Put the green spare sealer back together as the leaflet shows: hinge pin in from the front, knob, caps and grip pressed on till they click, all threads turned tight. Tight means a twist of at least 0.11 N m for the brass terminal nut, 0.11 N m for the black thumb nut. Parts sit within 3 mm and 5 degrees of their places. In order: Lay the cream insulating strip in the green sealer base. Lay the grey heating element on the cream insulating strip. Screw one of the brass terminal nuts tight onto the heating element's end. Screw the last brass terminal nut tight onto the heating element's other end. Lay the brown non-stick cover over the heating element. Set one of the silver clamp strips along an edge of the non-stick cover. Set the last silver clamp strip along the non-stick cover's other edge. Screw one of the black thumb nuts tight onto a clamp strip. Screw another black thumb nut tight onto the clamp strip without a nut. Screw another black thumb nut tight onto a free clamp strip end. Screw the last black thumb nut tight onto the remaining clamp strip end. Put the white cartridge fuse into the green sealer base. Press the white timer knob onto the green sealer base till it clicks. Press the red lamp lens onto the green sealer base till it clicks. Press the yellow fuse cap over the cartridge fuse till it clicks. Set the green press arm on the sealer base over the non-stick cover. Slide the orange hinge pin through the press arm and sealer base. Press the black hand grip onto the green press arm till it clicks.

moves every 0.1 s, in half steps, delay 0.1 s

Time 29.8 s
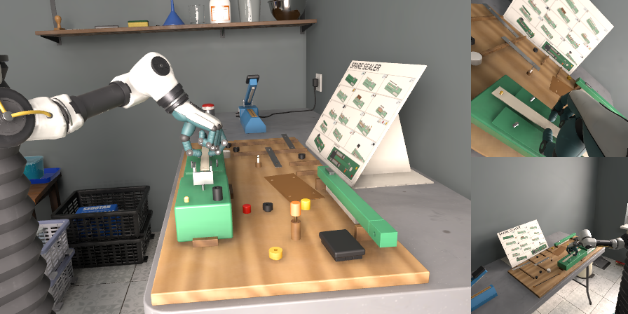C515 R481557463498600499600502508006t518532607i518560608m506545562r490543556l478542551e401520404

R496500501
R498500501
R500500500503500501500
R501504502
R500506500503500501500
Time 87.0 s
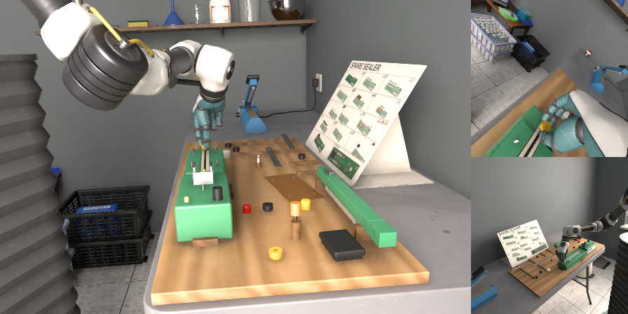C515 R479554489501600500472500596013t515533625i524562625m506561626r490540566l479539560e451502396

Rt502519493i499493497m499489495r500500498l500500498
R498498501t503524491i498491496m499486494r500500497l501500497
R498496501500506500500t502522491i498490496
R498496501500532500500r500500497l501501497
R498496501500562500500m500489495r500500497
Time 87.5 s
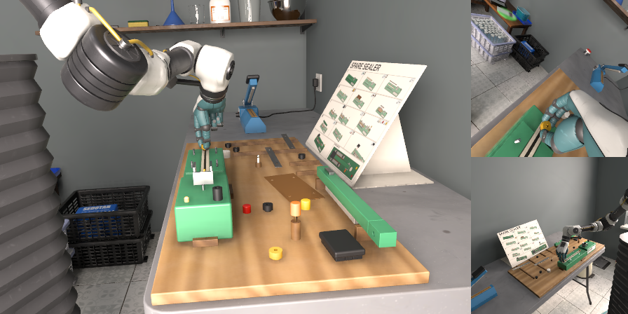C515 R479554489500600500475500597010t516535624i523561625m506559625r490540563l479539557e451502396

R497496502500582500500l500500498
R497496502500592500500i499490497r500500497l500500498
R498496501500598500500t502523491i498489496l500500498
R498496501499602498500t502527488i498487495m499486493r500501497l500501498
R499496503499606498500t503530486i497485494m499485492l500501498
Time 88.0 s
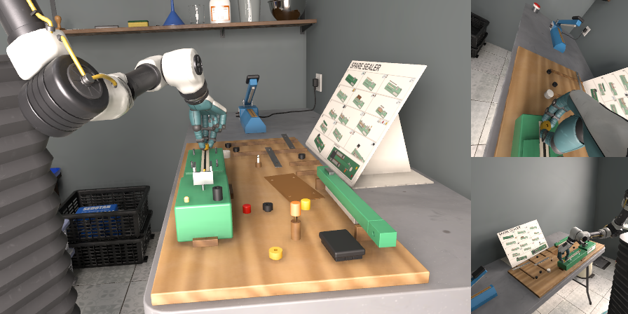C515 R479554488499600500548500587010t516535624i524561625m506559625r490540559l479540553e435511394

R499496503499614498500r500501498l500501498
R499496503499620498500m500487493r500501498
R502496503497624499500t502530486l500501499
R502496503497624499500
R502496503497624499500t502526489i498488496m501489495r500501500
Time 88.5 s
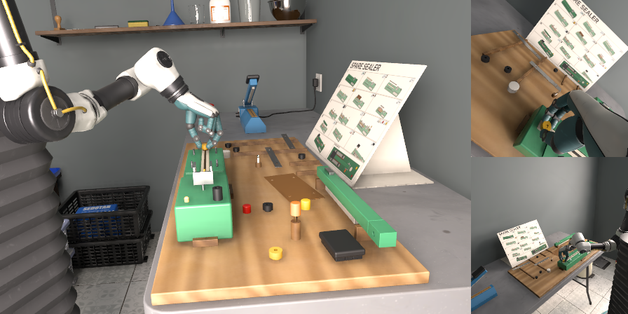C515 R479554489499600501600501505009t515535624i524560625m505557624r490541556l478542551e412521418

R501496502497624499500t501512496i499495498m501495498
R503496501497616499500t501500500i500501500m500501500r500499500l500499500
R503496501497546499500t501498500i500504500m499502500r500499500
R500496500497456499500t502497500i500506501m499504500
R498498497498396501500t502495500i500506501m500506500r500499502l501499503
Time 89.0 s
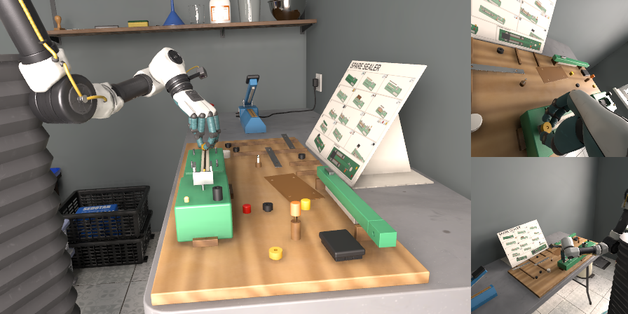C515 R479554489500600501574500432013t514532625i524561624m505560625r490541556l478541551e414517441

R497496495500378500500i500502501m501506500r500499506
R498496497500374500500t500496499i500501500m501504500r500499505l501498504
R497498499500372500500t500499500l500499505
R497498499500374500500t499500500r499501504
R497498499500380500500l500500503
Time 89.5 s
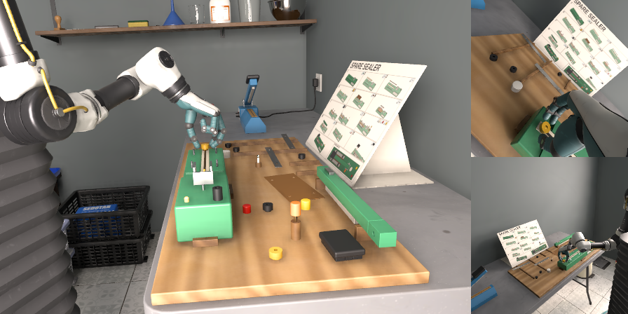C515 R479554489500600499594500535024t516526624i524566625m506566625r491540562l479539556e413521416

R498496501500384500500r500501503
R498498501501390502500t500501500r500500502l501500502
R497498499501396502500
R497498499501402502500t500501500i500499500
R498498501501408502500t500505500i500496500m501496500
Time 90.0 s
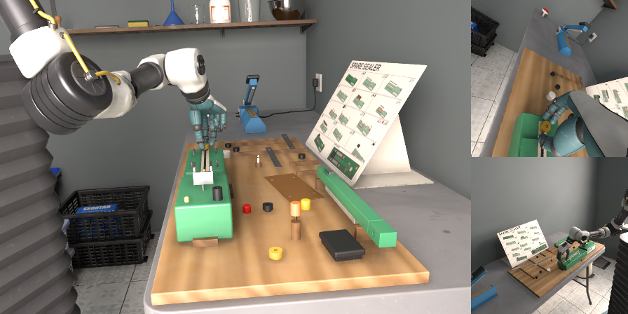C515 R479554489501600499525500597023t515528624i524566625m506566625r490540566l479539560e437510394

R498496501499412503500
R500496500499434503500t500505500i500495500m500496500
R500494500502466503500t500504500i500495500m500495500
Rt500499500i500495500
Rt500501500i500499500m500500499
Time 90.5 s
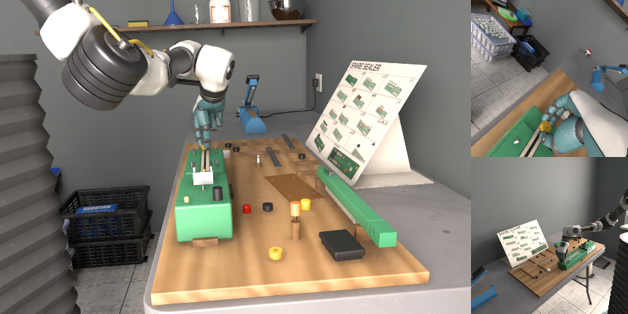C515 R479554489500600500472500596014t515532625i524561626m506562625r490540566l479539560e451502396

Rt501514495i498494497m499495497r500500499l500500498
R497498499500508500500t503526490i497489495m499490495r500500497
R498498501499536498500t503527489i497487495m499488495l501500497
R498498501499566498500i498486495m500488495r500500497
R498496501500584500500t502526489r500500497l501501497
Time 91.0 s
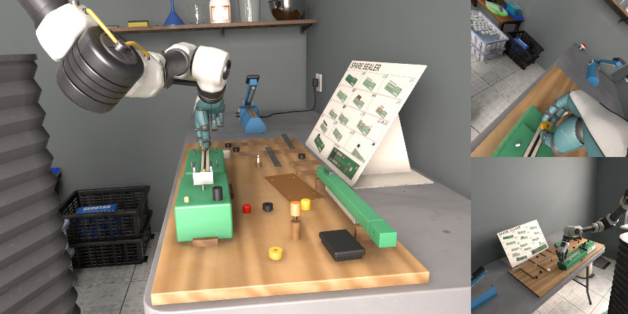C515 R479554489500600500487500599010t516535624i523560625m505560624r490540563l479539557e450502394

R498496501500590500500t503528487i497484494m500488494
R498498501500598500500r500500497l500500498
R499498503499602498500t504528487m499487493r500500497l500500498
R499498503499608498500l500500498
R501496502499614498500r500501497l500501498
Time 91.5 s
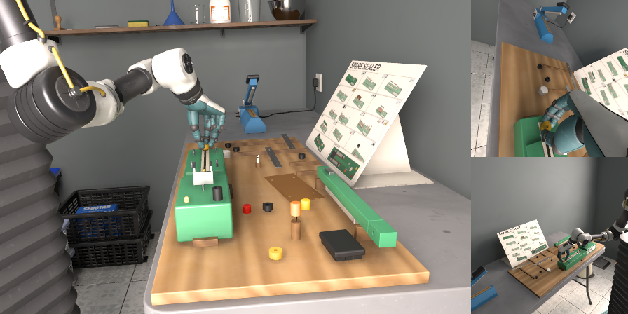C515 R479554489500600501565500576009t514535624i523560625m506560624r490540559l479540554e429515397

R501496502497620499500
R503498501497620499500
R503496501497594499500t506529487m500488494r500501499l500501499
R502496499497566499500
R501496497497548499500
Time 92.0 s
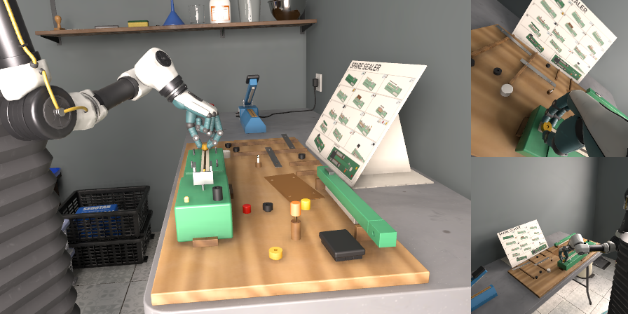C515 R479554489500600501600500494009t510535623i523558625m505560624r490541557l478541552e411521423

R501496497499544498500t510529487m500487494r499501499
R501496497500542500500
R501496497498544501500t509524490i498490495m500489495
R501496497498568501500t504509497i499496498m500496498r501500500
R497496499500494500500t500499500i500501500m500501500
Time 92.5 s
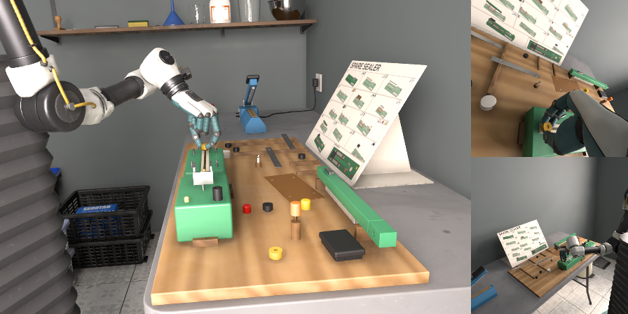C515 R479554490500600501590500456009t509535623i523557624m506560624r490542556l478542551e411520433

Rt501497500i500504501m499503500
Rt502495500i500506501m499504500
Rt503494500i500507500m500506500r499499502l500500502
Rt504495501i500506500m501503501r499498506l500499503
R498498501500496500500t504497501i500503500r499500505
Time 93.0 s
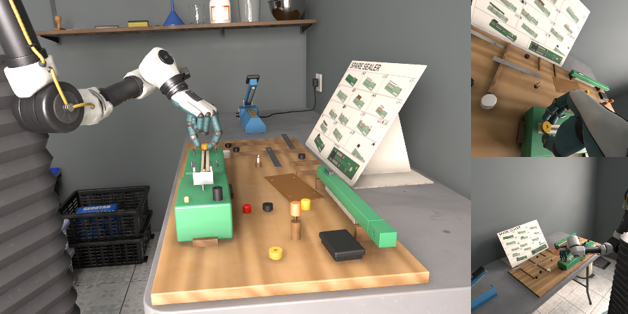C515 R479554489500600501593500463021t511529623i524564625m506566625r490542557l478541552e411520432

R499500498500460500500t503499501r500499503l501498505
R499500496498418501500t502505500i500496500m500495500r500500505l501498506
R498498494497392499500m500495500r500499505
R499496496499388498500t501505500i500496500m500494500
R497496499502422499500t500504500i500496500m500495500
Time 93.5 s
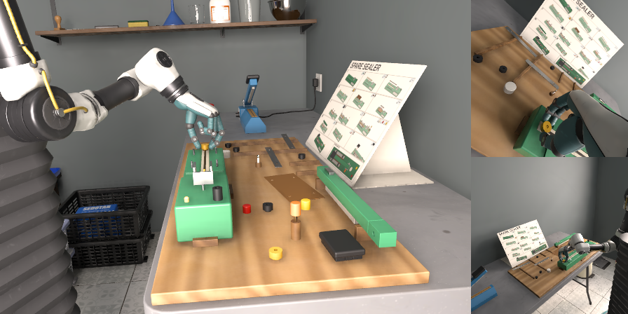C515 R479554489500600499598500518017t515531624i524563625m506562626r490540565l479539560e411521421

Rt500498500i500496500m500494500
Ri500501500m500494500
Rt501510497i499496498m500495497r500500499l500500499
Rt503523492i498490496m499490494r500500497l501500497
R497498499500504500500t504533486i498485494m499486491
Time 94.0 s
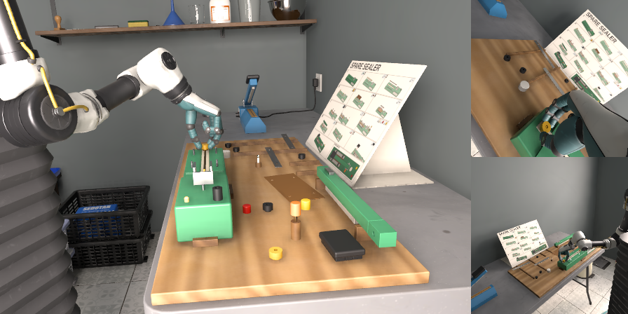C515 R479554489500600500591500541012t515532624i523561625m507558626r490540566l479539560e415521411

R498496501500524500500t504530487m499485492r500500497
R499496503500544500500t503525490i498487496m499487493r500500497l501500497
R498496504500556500500i497488496
R498496504500558500500t506528488i497488495m498486492r500500497
R498496501500558500500t508529487i497487495m499485492r500500497l500500498
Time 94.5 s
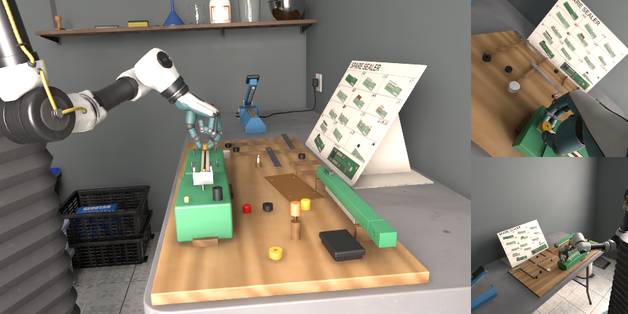C515 R479554489500600500598500517009t512534623i524559625m506558625r490540561l480539555e412521418

R498496501500558500500l500500498
R499496503500558500500t511528488r500501497l500501498
R499496503499558498500
R499496503499558498500
R499496503500558500500t515528488r500501499l500501499
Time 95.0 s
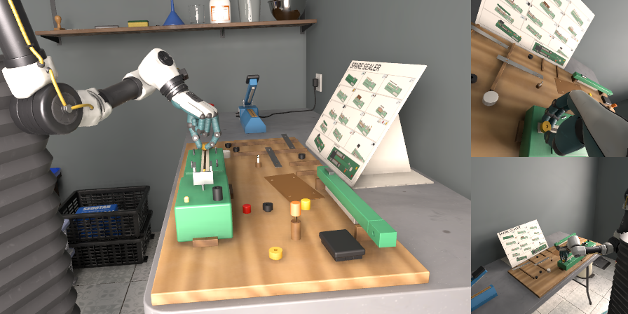C515 R479554489500600500595500468007t508536623i524559624m507557624r490540558l479540553e411520431

R498498501500500500500
Rt517527487i497486494
R499496503t518526488m498487494r499501499l500501499
Ri497483493m499495498
Rt515524489m499495497r500501499l500501499
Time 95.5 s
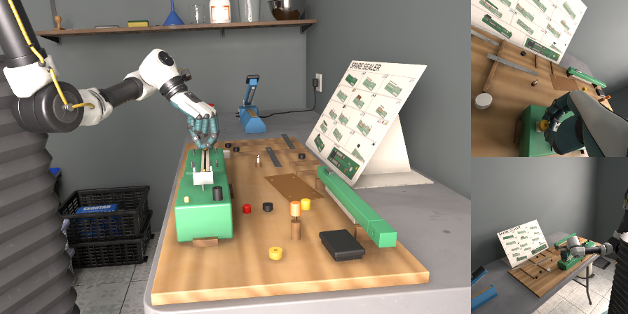C515 R478555488500600500591500459001t510539622i523561625m506550621r490541557l479541552e411520433

Rt514523490i498484493
Rt508511496i499492497m500498498
R503494508t501500500i501500500m500501500
Rt500498500i500503500m500503500r499500500
R503492508t501496500i500504500m500504501
R502492506t503491501i500508500m501513502r500498502l500499501
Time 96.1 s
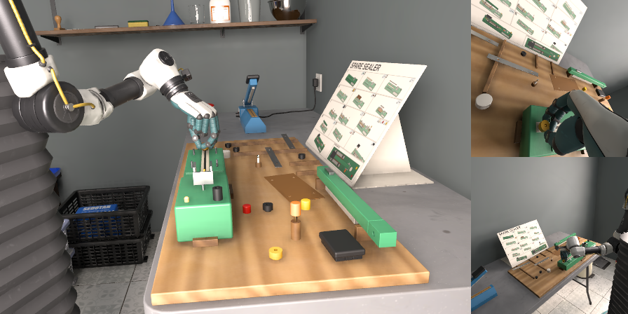C515 R479555488500600500591500459004t508537622i523562625m506551621r490542556l478542551e411520433

R502492506t506490502m501517504r500498506l501498505
R502492506t507490501i500502500m501519504l500498504
Rt504496501m500510503l501498504
Rt501500500m500501501r500500502l500499505
Rr500500502
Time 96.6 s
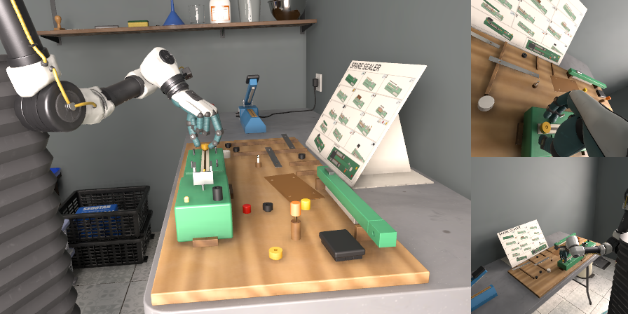C515 R479554489500600500591500459029t515525624i523568625m506570625r490540562l478539555e411519433

Rm500497500r500500502
Rr500500502
Rr500500502
R497494499t500500501r500500502
R497486499
R497482499
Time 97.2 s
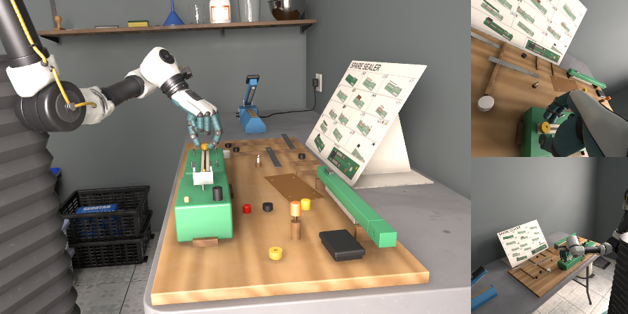C515 R479554489500600500591500459026t515527624i523567625m506567625r490540565l478539559e411519433

hold
hold
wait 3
R498494501
hold
hold
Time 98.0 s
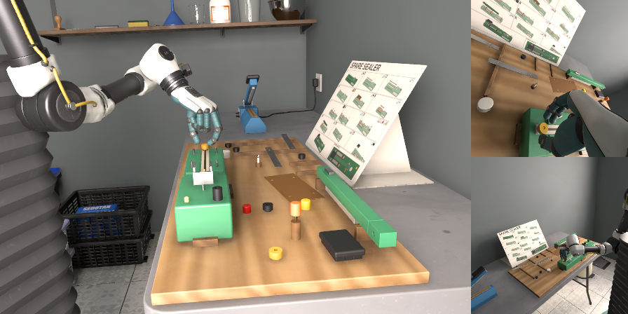C515 R479551489500600500591500459026t514527625i523567625m506567625r490540566l478539559e411519434

hold
R497502499
R499508498
hold
hold
R498498501
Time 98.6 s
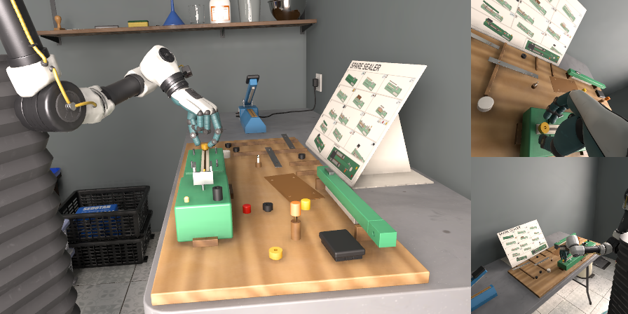C515 R479553489500600500591500459025t514527625i523567625m506567625r490540566l478539559e411519433

hold
hold
R497502499500454500500t501501500i501499501m500499500
R497506499500406500500t501506500i501497501m500495500
R498504497500380500500i500496501
R498498497502386499500t500506500i500494500m500494500
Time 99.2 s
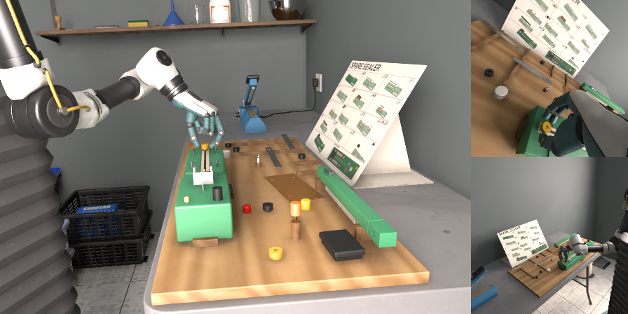C515 R479554489500600500600500498021t515529625i524566626m506565626r490540566l478539559e411521426

R499494498502424499500t500501500i500493500m500494500
R498494501502468499500i500493499m500494499
Ri500498499m500494499
Rt500503499i499496499m500499500
R496498501t501516495i498492497m500495497r500500499l501500499
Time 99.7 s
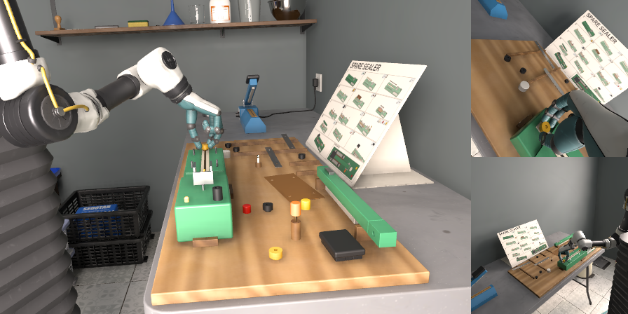C515 R479554489500600500591500542013t515531625i524561626m506558626r490540566l478539559e416520411

R497498499500512500500t503527489i497486495m499489494r500500497l501500497
R497498499500534500500t504534485i497482493m499484492
R498496501500550500500t504529488i497484494m499486493r500500497
R498496501500556500500r500500497l501501497
R498498501500558500500t507531486i496484494m498483491
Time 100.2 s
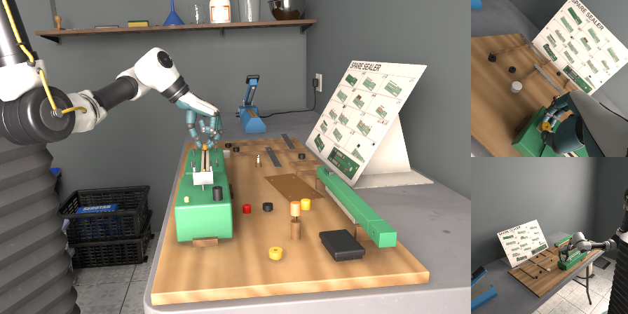C515 R479554489500600500598500519009t512534624i525558625m507559625r490540562l479539557e413521416

R497498499498558501500r500500497
R497496499498556501500t511532486r500501497l500500498
R498496501500556500500t512531486l500500498
R499496503500558500500i495484493m499486492r500501498
R499496503500558500500
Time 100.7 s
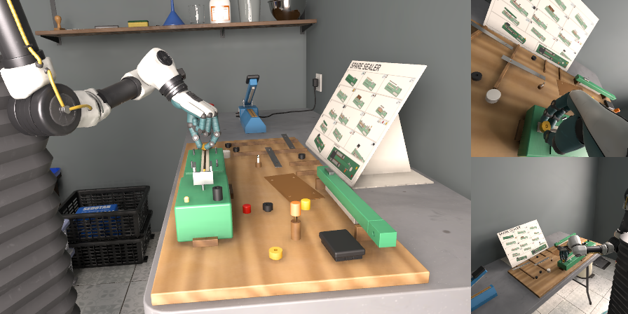C515 R479554489500600500595500469005t509537623i526558626m506556625r490541558l479540553e410520429

R499494503500556500500t516529487i495483493m499485492r500501498l500501499
R499494503500556500500
R498496501500492500500t519529487l500501499
Rt520529486m498484491r499501499l500501499
hold
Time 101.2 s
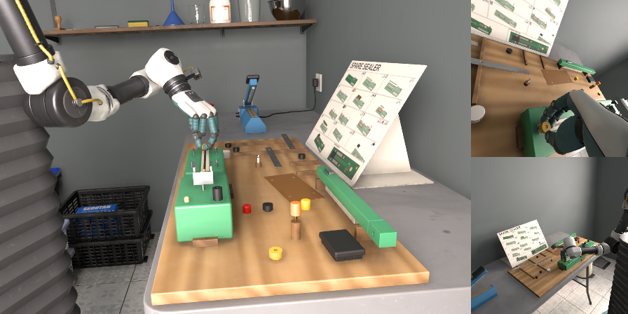C515 R479554489500600500581500441004t506537623i526557625m507557625r490541557l478541552e413518438

R499496503t519530486i494482492r499502499
hold
Rt514523491i495485494m497487493r500501500
Rt505508498i500494498m498496498r500499500
Rt498499500i502500500m500502501
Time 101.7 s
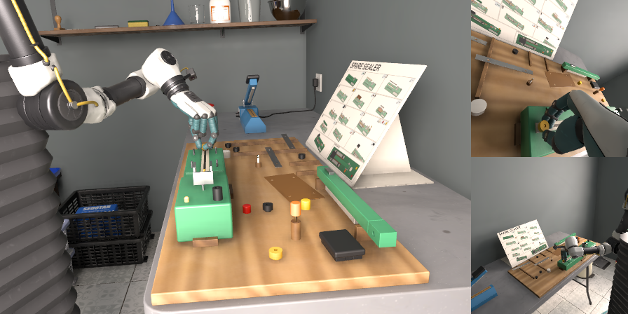C515 R479554488500600500586500449006t511536623i524560626m509555624r490543556l478542551e412519435

R501492509t499497500i502502500m500505501
Rt500496499i501504499m501506500
R501494504t504490500i500508499m500511500r500500503l500499504
R499494503t506490500i498507499m499511499r500499504l500499503
Rt505494501i498503500m497509500r500498507l501498506
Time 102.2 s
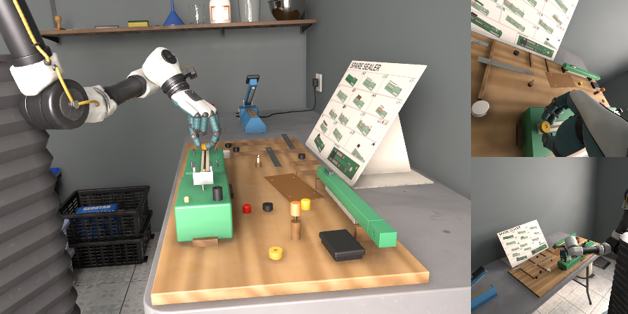C515 R479554489500600500586500449022t511529623i526566625m509565625r490542557l478541553e412519436

Rt502500501m498501500r500500504l500500503
Rr500500504l500500503
Rt500502500m500497500r500500502l500500502
Rr500500502
Rr500500502
Rr500500502l501500501
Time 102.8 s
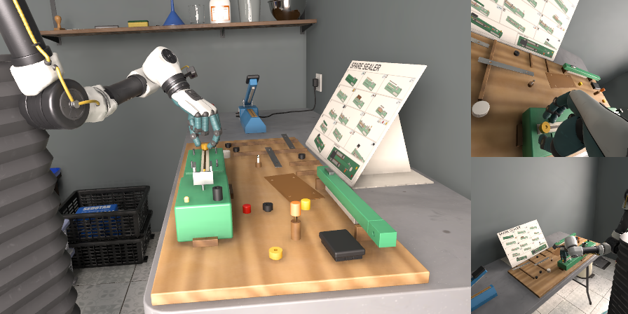C515 R479553489500600501586500449026t515526624i524567625m507568625r490541564l478540558e412519436

hold
hold
Rl500499501
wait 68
R499480498500498500500
R504462495500496500500
R529458482500488500500
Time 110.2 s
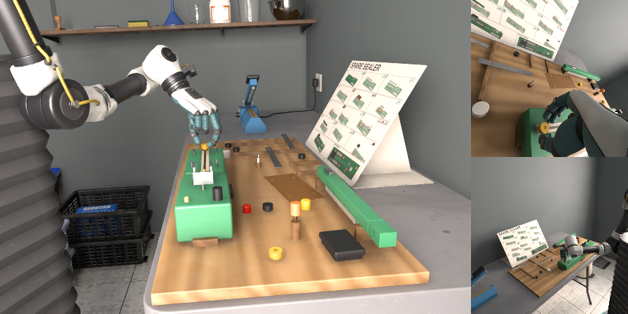C515 R479551489500600501587500450026t515527624i524567625m507568625r490541566l478539560e412519436

R557470466500480500500t500498500i500502500m500501500
R582484450500474500500
R597492440500470500500
R605496437499468498500
R605496437499466498500
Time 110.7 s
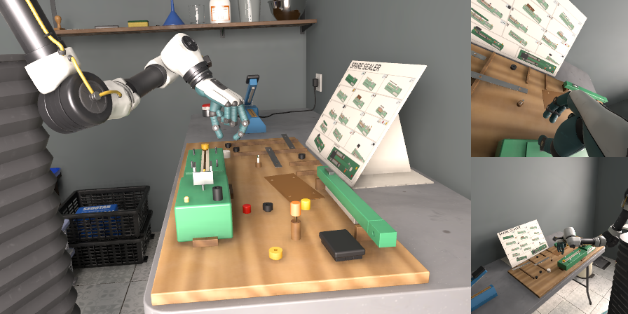C515 R495547480500600500594501466029t514525624i524569626m507568625r490541566l478539560e427517423

R604496440502466499500
R603496441502466499500
R600496440502468499500
R591496445500472500500
R572496457500478500500
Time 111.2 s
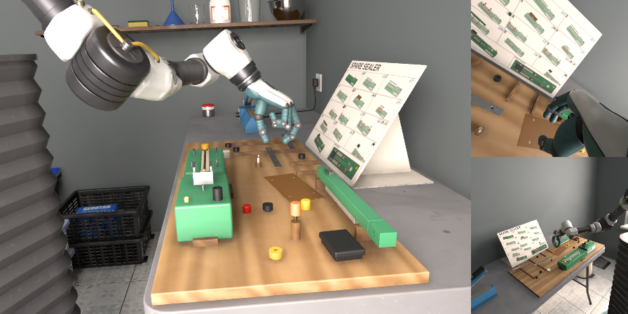C515 R522547465500600500600500495029t514525624i524569626m507568625r490541566l478539560e451502398

R550496470501484497500
R526496485501492497500
hold
hold
hold
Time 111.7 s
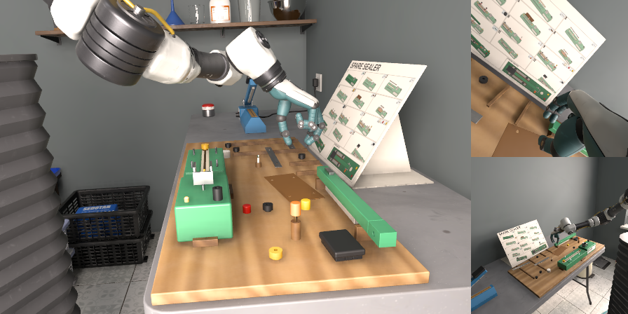C515 R534547458500600500600500507029t514525624i524569626m507568625r490541566l478539560e459492391

B500500498
B499502490
B499505476
B498508462
B497510448
B497512439
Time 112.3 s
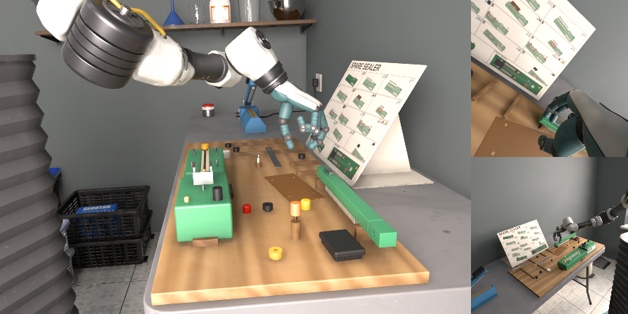C515 R534547447500600500600500500029t514525624i524569626m507568625r490541566l478539560e454493385

B497514431
B497515428
B497514428
B497513432
B497512438
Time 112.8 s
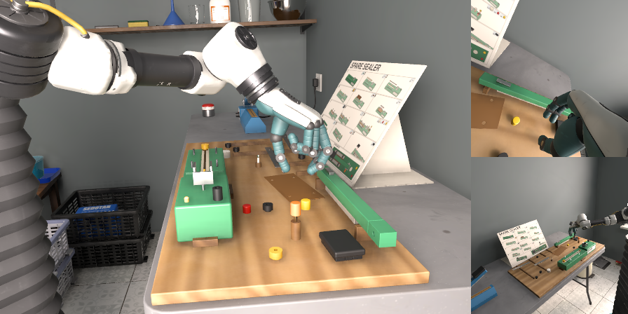C515 R524547404500600500597500475029t514525624i524569626m507568625r490541566l478539560e432492364

B497510450
B498508462
B499505476
hold
hold
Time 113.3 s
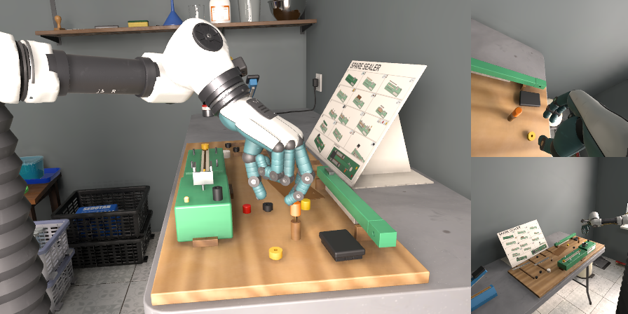C515 R512547377501600500591500459029t514525624i524569626m507568625r490541566l478539560e415492353

hold
hold
hold
hold
hold
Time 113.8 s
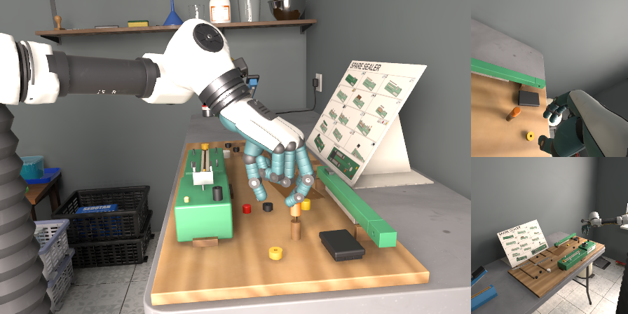C515 R512547377500600500591500459029t514525624i524569626m507568625r490541566l478539560e415493354

hold
hold
hold
R497512499
R496530498
R495550496
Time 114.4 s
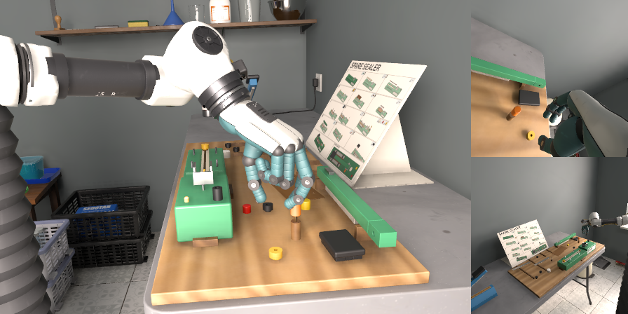C515 R512549376500600500591500459029t514525624i524569626m507568625r490541566l478539560e414493354

R495558496500502500500
R495554496
R496540498
R496520498
hold
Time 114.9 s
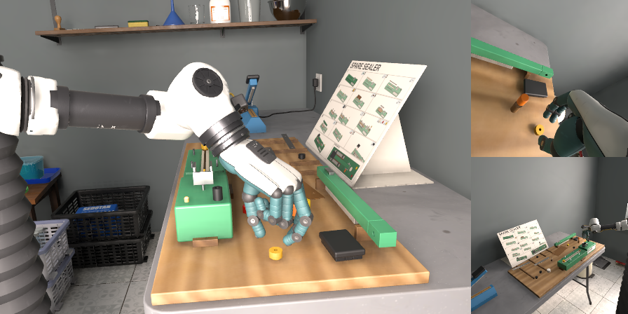C515 R511562375500600500591500458029t514525624i524569626m507568625r490541566l478539560e412500361

R498496501
hold
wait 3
R501502502
R501508502
R499514503498500501500
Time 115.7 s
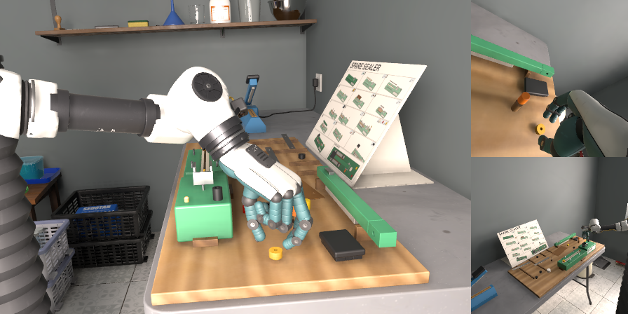C515 R511563375500600500591500458029t514525624i524569626m507568625r490541566l478539560e412501361

R499518503
R498518501
R497516499
R498510501
hold
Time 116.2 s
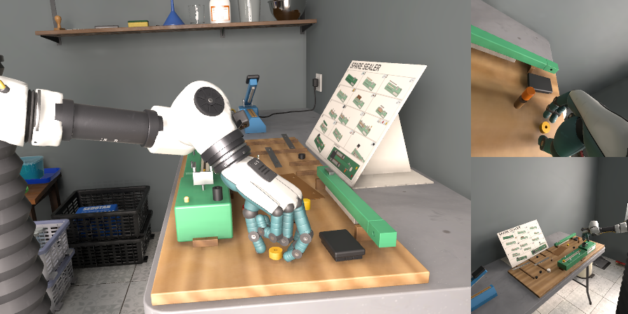C515 R511568375499600500591500458029t514525624i524569626m507568625r490541566l478539560e412503365

hold
Rt501505500i500494500m500496500
hold
Rm500496500
Rt500504500i500494500m500495500
Ri500494500
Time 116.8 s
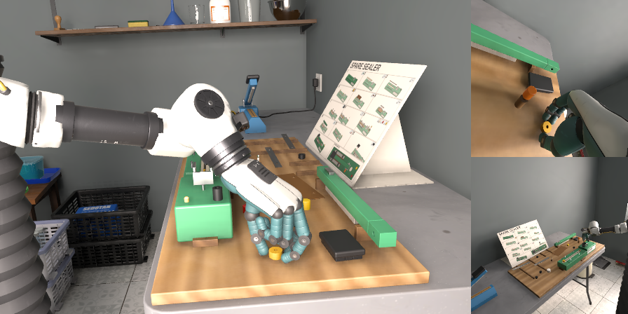C515 R511568375500600500591500458020t515529624i524564626m507565625r490541566l478539560e411503366

Rt500503500i500494500m500495500
Rt500499500i499497499m500495500
Ri499499499m500495500
Rt500502500i499497499m499500500
Rt501508498i499496499m499500499r500500499l501500499
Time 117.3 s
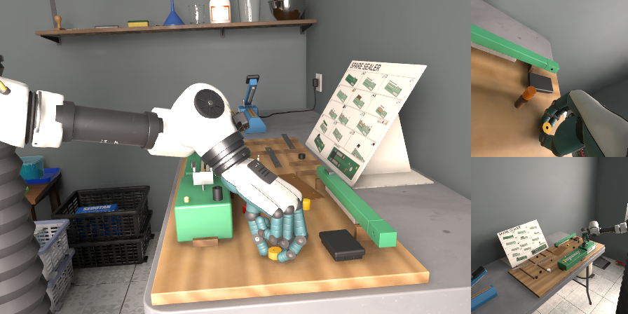C515 R511568375500600500591500458014t515529624i524559625m507558625r490541566l478539560e411503366

Rt501511498i499495499m499499499r500500497l501500497
R498496501t500508498
Rt500507498m500497499r500500497
Rt500507498i499495498r500500497l501501497
hold
